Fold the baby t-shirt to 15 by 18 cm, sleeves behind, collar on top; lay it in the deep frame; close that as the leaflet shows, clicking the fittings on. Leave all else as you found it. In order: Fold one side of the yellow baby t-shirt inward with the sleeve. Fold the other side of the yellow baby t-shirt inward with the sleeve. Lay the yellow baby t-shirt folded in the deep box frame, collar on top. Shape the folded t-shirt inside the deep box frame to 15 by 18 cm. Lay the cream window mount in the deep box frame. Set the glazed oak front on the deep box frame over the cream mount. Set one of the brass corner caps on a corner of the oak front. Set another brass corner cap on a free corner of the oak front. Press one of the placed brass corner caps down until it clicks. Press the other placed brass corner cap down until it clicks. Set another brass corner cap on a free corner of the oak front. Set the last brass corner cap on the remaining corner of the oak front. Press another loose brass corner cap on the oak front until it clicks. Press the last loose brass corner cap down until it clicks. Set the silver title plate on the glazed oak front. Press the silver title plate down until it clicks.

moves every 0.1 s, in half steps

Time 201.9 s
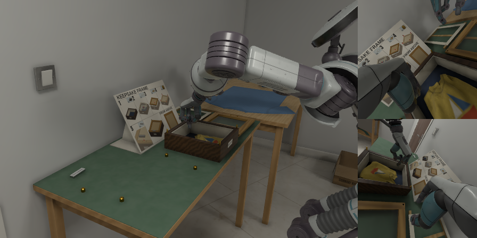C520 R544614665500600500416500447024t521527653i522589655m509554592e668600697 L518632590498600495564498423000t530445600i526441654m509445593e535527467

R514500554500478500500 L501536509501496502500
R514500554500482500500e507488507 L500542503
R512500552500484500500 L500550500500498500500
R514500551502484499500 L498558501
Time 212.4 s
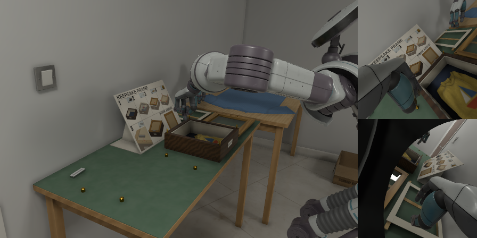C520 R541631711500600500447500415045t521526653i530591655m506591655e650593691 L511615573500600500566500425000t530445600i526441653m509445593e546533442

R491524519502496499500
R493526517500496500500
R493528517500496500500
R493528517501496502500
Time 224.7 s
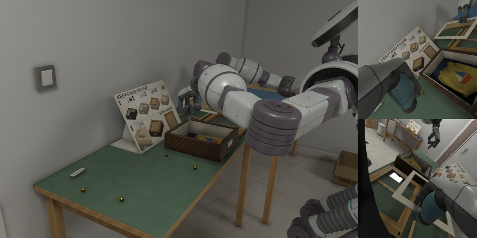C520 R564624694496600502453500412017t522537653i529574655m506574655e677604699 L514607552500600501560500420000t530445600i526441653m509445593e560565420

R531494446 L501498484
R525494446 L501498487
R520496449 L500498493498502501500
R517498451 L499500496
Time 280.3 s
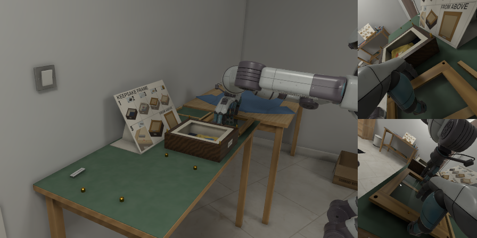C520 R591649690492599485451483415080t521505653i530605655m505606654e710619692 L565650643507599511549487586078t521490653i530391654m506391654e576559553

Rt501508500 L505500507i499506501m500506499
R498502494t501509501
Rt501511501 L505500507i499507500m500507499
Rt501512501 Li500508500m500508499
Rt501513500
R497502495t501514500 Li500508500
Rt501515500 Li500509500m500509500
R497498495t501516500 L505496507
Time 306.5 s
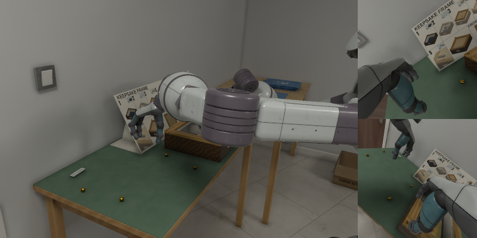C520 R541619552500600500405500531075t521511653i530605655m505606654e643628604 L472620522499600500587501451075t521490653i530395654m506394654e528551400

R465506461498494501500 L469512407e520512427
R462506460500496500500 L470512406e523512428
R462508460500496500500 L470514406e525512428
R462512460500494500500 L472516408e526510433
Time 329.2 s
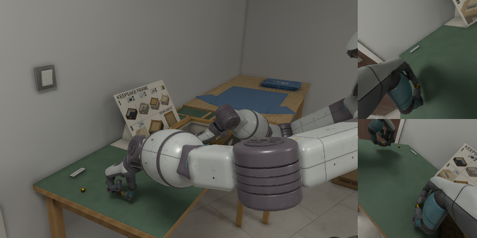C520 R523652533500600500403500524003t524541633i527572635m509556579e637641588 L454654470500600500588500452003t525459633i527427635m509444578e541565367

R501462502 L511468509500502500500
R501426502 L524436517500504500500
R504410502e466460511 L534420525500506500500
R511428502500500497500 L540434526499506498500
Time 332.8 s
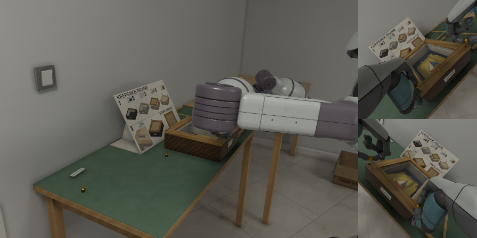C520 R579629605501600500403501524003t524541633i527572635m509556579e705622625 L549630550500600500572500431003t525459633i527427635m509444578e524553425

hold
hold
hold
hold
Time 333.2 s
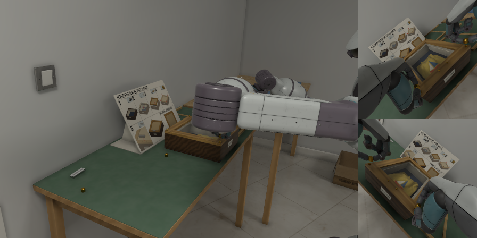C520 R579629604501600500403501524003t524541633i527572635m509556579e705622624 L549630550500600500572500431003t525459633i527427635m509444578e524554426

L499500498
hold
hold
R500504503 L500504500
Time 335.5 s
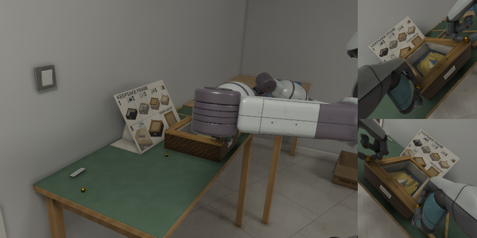C520 R579632605499600500403499524003t524541633i527572635m509556579e708623624 L549633549498600501572502431003t525459633i527427635m509444578e524556425

hold
L500504500
L500504500
L500504500
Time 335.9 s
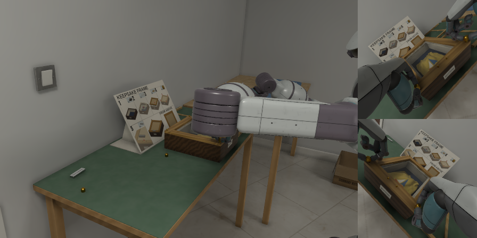C520 R579632605499600500403499524003t524541633i527572635m509556579e708623624 L549634549498600501572502431003t525459633i527427635m509444578e524556425

L500504500
L500504500
L500504500
L500504500
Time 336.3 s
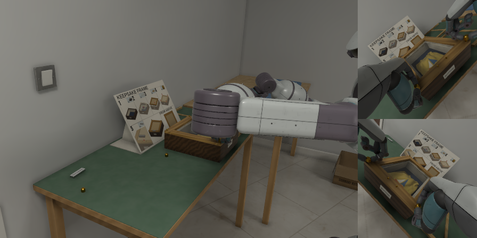C520 R579632605499600500403499524003t524541633i527572635m509556579e708623624 L549635549498600501572502431003t525459633i527427635m509444578e524557425

L500504500
L500504500
L500504500
L500504500
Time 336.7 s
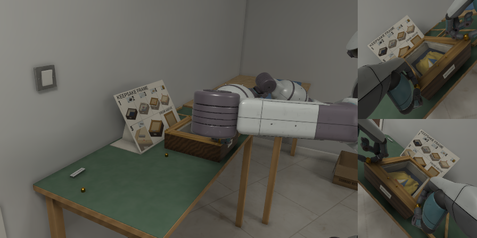C520 R579632605499600500403499524003t524541633i527572635m509556579e708623624 L549635549498600501572502431003t524459633i527427635m509444578e524558425

L500504500
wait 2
Lt501494498i501506498m500500501
Lt502489496i502510496m500500502
Lt502486494i502512494m500500501
Li502512494
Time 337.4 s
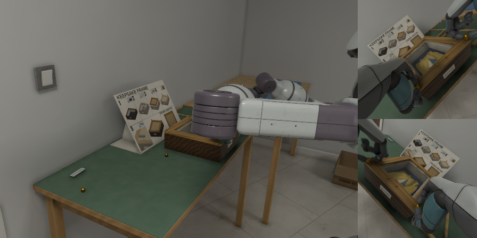C520 R579632605499600500403499524003t524541633i527572635m509556579e708623624 L549636549498600501572502431001t524458633i527428635m509444580e524558425

Li502513494m500500499
hold
hold
L500506500
L500510500
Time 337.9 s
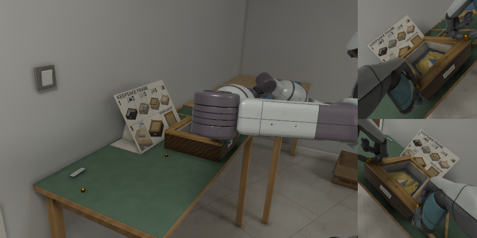C520 R579632605499600500403499524003t524541633i527572635m509556579e708623624 L549636549498600501572502431001t524458633i527428635m509444579e524558425

L500514500
R498500501 L500514500
L500514500
L500516500
hold
L500518500
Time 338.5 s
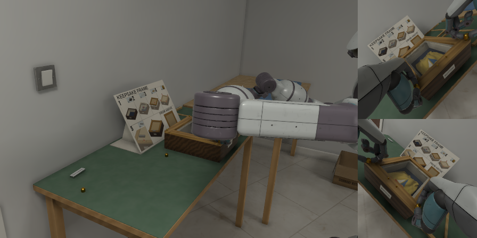C520 R579632605499600500403499524003t524541633i527572635m509556579e708623624 L549636549498600502572503431001t524458632i527428634m509444579e524559425

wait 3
L500518500
hold
hold
R498502501
R498504501
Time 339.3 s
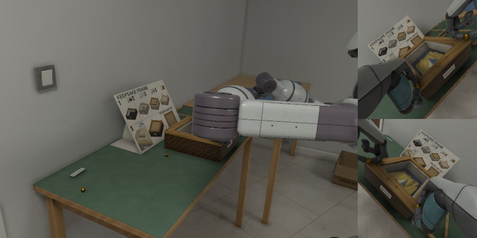C520 R579632605499600500403499524003t524541633i527572635m509556579e708623624 L549636549498600502572503431001t524458632i527429634m509444579e524559425

R498506501
R498506501
hold
R498504501
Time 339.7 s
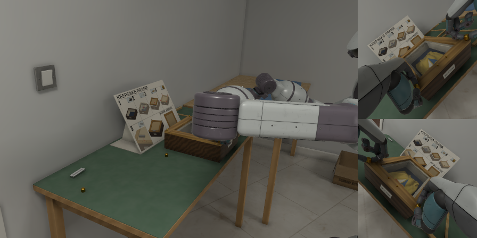C520 R579632605499600500403499524003t524541633i527572635m509556579e708624624 L549636549498600502572503431001t524458632i527429634m509444579e524559425

R498506501
hold
R497506502
R497508502
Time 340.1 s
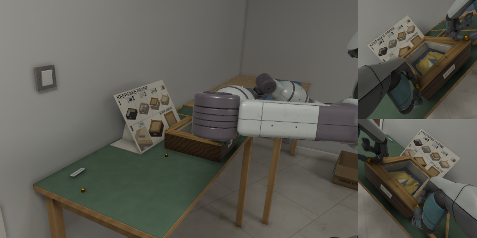C520 R579633605499600500403499524003t524541633i527572635m509556579e708624623 L549636549498600502572503431001t524458632i527429634m509444579e524559425

R498508501
hold
R500504503
R500506503
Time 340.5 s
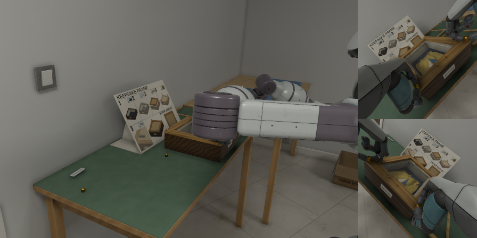C520 R579634605499600500403499524003t524541633i527572635m509556579e708624623 L549636549498600502572503431001t524458632i527429634m509444579e524559425

hold
R498504501
hold
hold
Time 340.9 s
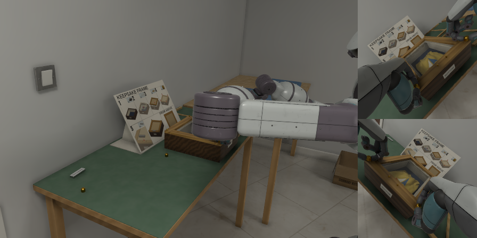C520 R579634605499600500403499524003t524541633i527572635m509556579e708624623 L549636549498600502572503431001t524458632i527429634m509444579e524559425

Rt500502499i500498499 L500512500t501493498i501506498
R498502501t500500501i500499500 L500508500t500501500i500501500
Rt500499500i500501500 L500506500i500499500
Rt500499500
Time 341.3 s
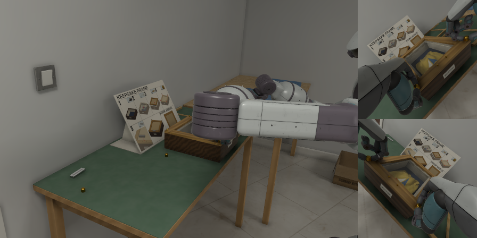C520 R579634605499600500403499524004t524540633i527573635m509556579e708624623 L549636549498600501572502431003t524460632i527428634m509444579e524559425

Rt500499500i500502500 Lt501500500i500499500
Rt500499500 Lt501501500i500499500
Rt500496500i499504500 Lt500503500i499497500
hold
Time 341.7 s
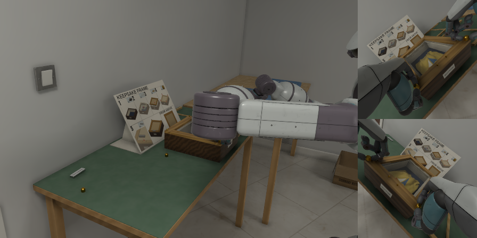C520 R579634605499600500403499524008t524537633i526576635m509556579e708624623 L549636549498600501572502431005t524461631i527426633m509444579e524559425

Rt500498500 Lt500503501i499497501
Rt500501500i500501500
Li499497502
Lt500502501
Ri500501500m500499502
R500496500 L500500500t500502501
R500486500 L500488500t500499500
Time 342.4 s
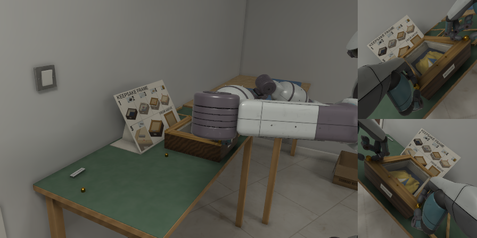C520 R579634605499600500403499524009t524537633i526578635m509555580e708624623 L549636549498600501572502431009t524464632i527424634m509444579e524559425

R500478500m500500504 L500478500t500497500
R500474500m500500507 L502472499t500498500i500498500m500501503
R500480500m500499509 L502478499i500499500m500501508
Rm500500507 L500488500m500502509
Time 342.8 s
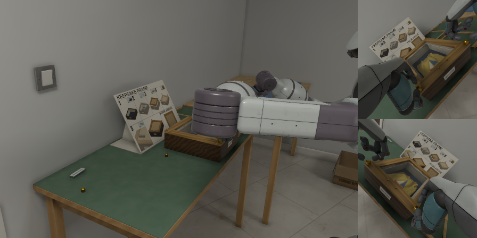C520 R579629605499600500403499524009t524537633i526578635m509554588e707623624 L549631549498600501572502431008t524461633i526422635m509446584e524557425

Rm500500505 Lm500501509
Rm500500503 L500500500t500501501m500500506
Rm500500502 Lm500499504
Rt500502500i500498500 Lt500499501i500501501m500499503
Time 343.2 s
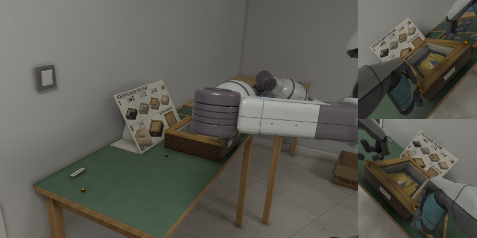C520 R579629605499600500403499524009t524537633i526578635m509554592e707623624 L549631549498600501572502431008t524462633i526422635m509446592e524556425

Rt500505500i500495500m500500501 Lt500495500i500504500
Li500505500
Rt500504500i500495500 Lt500496500i500505500
Rt500503500i500495500 Lt500497500i500505500
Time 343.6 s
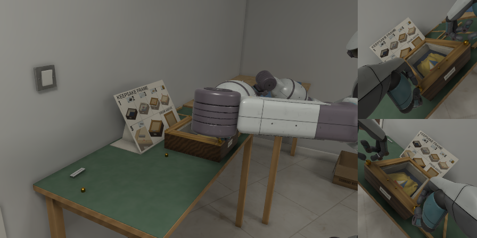C520 R579629605499600500403499524001t524542633i527573635m509554593e707623624 L549631549498600501572502431001t524457633i527427635m509445593e524556425

Ri500495500 Li500505500
Rt500503500i501495500 Lt500497500i501505500
Rt500504500i501495500 Lt500496500i500505500
Rt500504500 Lt500496500i500504500
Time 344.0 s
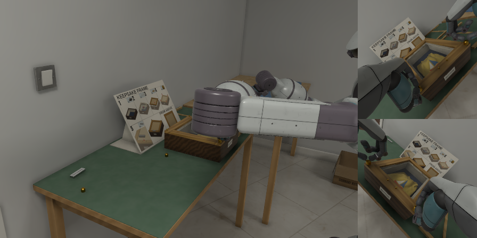C520 R579629605499600500403499524000t524546633i528567636m509554593e707623624 L549631549498600501572502431000t524454634i527433636m509445593e524556425

Rt500504500i500497500 Lt500496500i500503500
Rt500504500 Lt500496500
Rt500504500 Lt500499499i500501499
Rt501502499i501497499m500500499 Lt501497498i501504498m500500498
Rm500500497 Lt501498498i501503498m500501496
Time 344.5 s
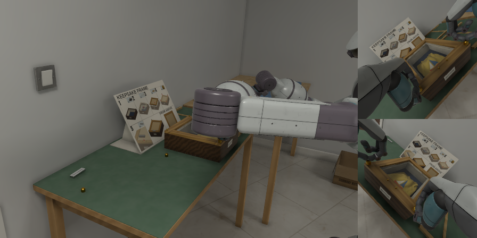C520 R579629605499600500403499524000t524549634i528566636m509554593e707623624 L549631549498600501572502431000t524451633i528434635m509445593e524556425

Rm500500496
Rt500502499m500500496 Li500502499m500500496
Rm500500496 Lm500500497
Lm500500497
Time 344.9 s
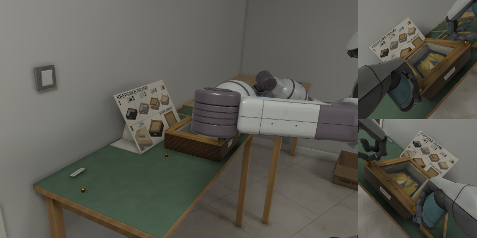C520 R579629605499600500403499524000t524548633i528565636m509554588e707623624 L549631549498600501572502431000t524451633i528435635m509446588e524556425

Lm500500498
Rm500500499 Lt500499499
hold
Rt500502499 Li500501499
Ri500499499
hold
Rt500501499
hold
L498504501
L498512501
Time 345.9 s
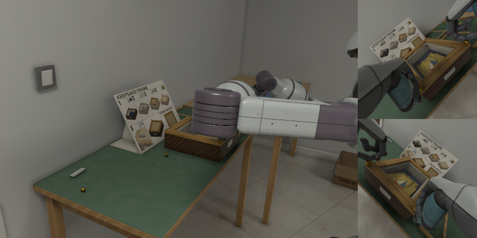C520 R579629605499600500403499524000t524548633i528565636m509554586e707623624 L549632549498600501572502431000t524452633i528435635m509446586e524556425

L498518501
L498518501
L499522498t501496499i501503500
L499522498t501494498i501506498m500499497
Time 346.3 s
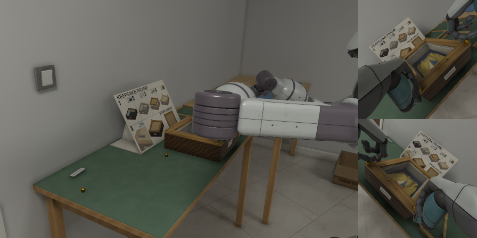C520 R579629605499600500403499524000t524548633i528565636m509554586e707623624 L549633549498600501572502431000t524452632i528435633m509446586e524558425

L500524500t501493498m500500496
R498502501 L500528500
Ri500498499 Lm500500496
Rt501502499 L500530500
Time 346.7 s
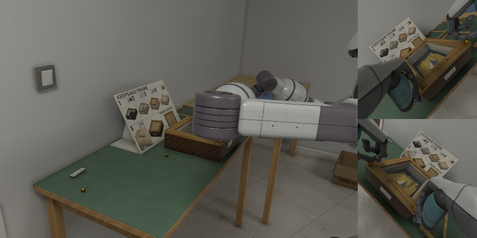C520 R580629605499600500403499524000t524548633i528565635m509554586e707623624 L549633549498600502572503431000t524451631i528436633m509445581e524558424

hold
Lm500499499
hold
Rt500502499 L500530500
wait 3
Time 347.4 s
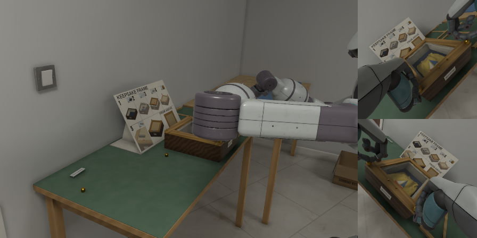C520 R580629605499600500403499524000t524548633i528565635m509554586e707623624 L549633549498600502572503431000t524451631i528436633m509444579e524558424

L500532500
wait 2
Ri500499499 L498506501
Rt500501499 L500506500
L500500500m500500499
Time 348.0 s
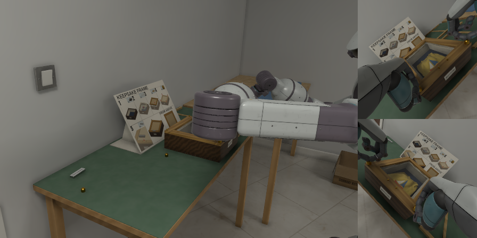C520 R579629605499600500403499524000t524548633i528565635m509554586e707623624 L549632549499600501572502431000t524451632i528436634m509444579e524558424

L502492499
L502492499
hold
hold
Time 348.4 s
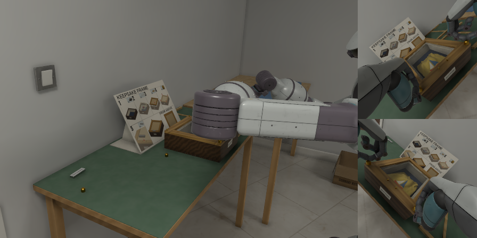C520 R579629605499600500403499524000t524548633i528565635m509554586e707623624 L549631549498600501572502431000t524451632i528436634m509444578e524558424

hold
R500506500
R500512500
R500518500
R500518500 Lt501498500i500502500m500499498
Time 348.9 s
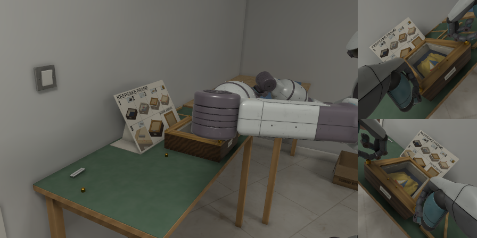C520 R579631605499600500403499524000t524548632i528565634m509554586e707623624 L549631549498600501572502431000t524451632i528436634m509444578e524558424

R500520500t501503499i501498500 Lt501500500i500500501m500500501
R500524500t501506499i501495499m500501499 Lm500501504
R500526500t501507498i501494498m500500497 Lt500499499m500502506
R502526499m500500496 Lt500499499i500501499m500501505
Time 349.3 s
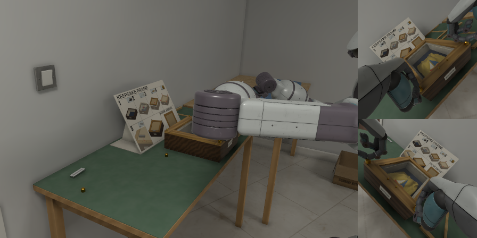C520 R579631605498600500403498524000t524549632i528565634m509555585e708623624 L549631549498600501572502431000t524452633i528435636m509445581e524558424

R502528499m500500496 Lm500500503
Rm500500497 Lm500500502
R500530500m500501497
hold
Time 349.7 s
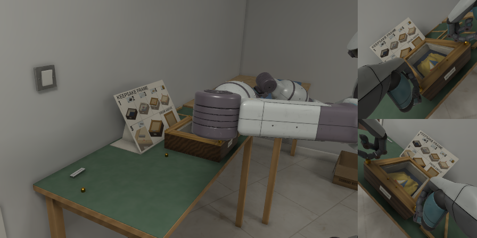C520 R579631605498600500403498524000t524549631i528565633m509555580e708624624 L549631549498600501572502431000t524452633i528435635m509446585e524558424

hold
hold
R502532499
hold
hold
R500530500
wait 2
R498500501
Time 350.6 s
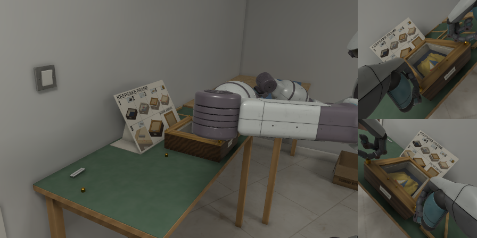C520 R579631605498600500403498524000t524549631i528565633m509555579e708624623 L549631549498600501572502431000t524452633i528435635m509446585e524558424

R500496500
R500486500
R503474498 L500498500
R502474499
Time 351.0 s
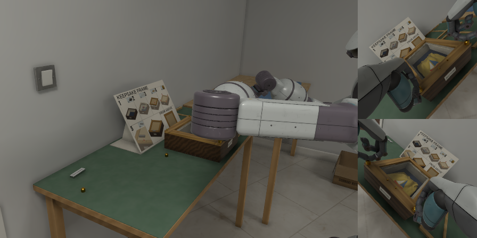C520 R579629605499600500403499524000t524549633i528564634m509555579e706622624 L549631549498600501572502431000t524452633i528435635m509446585e524558424

hold
hold
Lt500498499
hold
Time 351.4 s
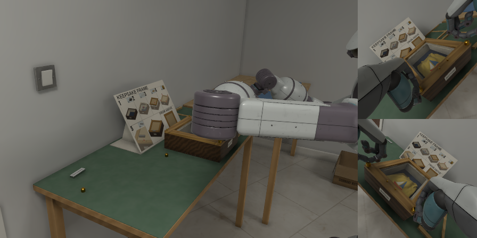C520 R579627605499600500403499524000t524549633i528564634m509555579e706622625 L549631549498600501572502431000t524452633i528435635m509446585e524558424

Re507486507 Lt501498499
Rt501502499i500498499m500501497e515462518
R500500500t501500500i500499500m500500501e521444527
Ri501500500m500500503e522438528
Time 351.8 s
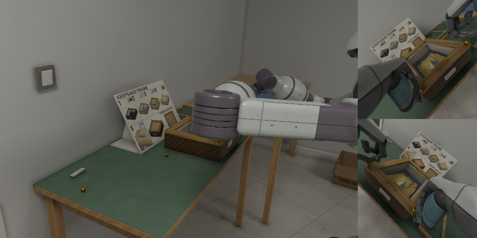C520 R579627605499600500403499524000t524549633i528565635m509556578e708616628 L549631549498600501572502431000t524452633i528435635m509446585e524558424

Rm500499506e520438525
Rt500501499i500500499e518440522
Rm500499503e517444520
Rm500500502e514446517
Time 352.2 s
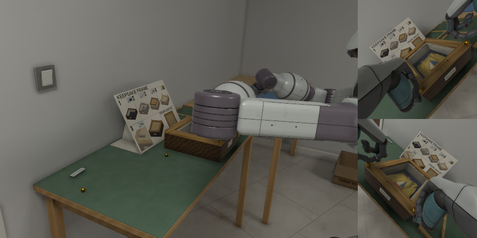C520 R579627605499600500403499524000t524548633i528565635m509555583e711604632 L549631549498600501572502431000t524452633i528435635m509446585e524558424

Ri500499500e513448515
Rm500500501e512448514
Re509452513
Ri500498500e508454511
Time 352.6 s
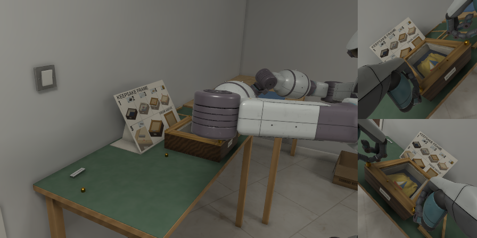C520 R579627605499600500403499524000t524548632i528565635m509555585e713593635 L549631549498600501572502431000t524452633i528435635m509446585e524558424

Re507456510
Re506454508
Rt501502500e505458507
Re505460507
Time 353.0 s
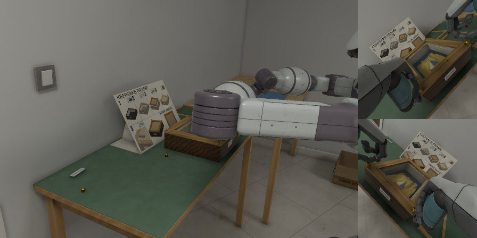C520 R579627605499600500403499524000t524548633i528565635m509555585e714584637 L549631549498600501572502431000t524452633i528435635m509446585e524558424

Re503464505
R500500500e503464505
Re501462504
Re501464504
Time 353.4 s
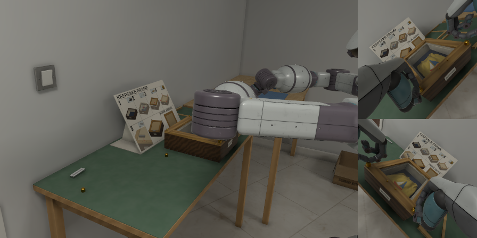C520 R579627605499600500403499524000t524548633i528565636m509555585e714577638 L549631549498600501572502431000t524452633i528435635m509446585e524558424

hold
hold
hold
R487484495t500500499i500500499m500500501 L481476487499498498500t500499500i500500499m500500501
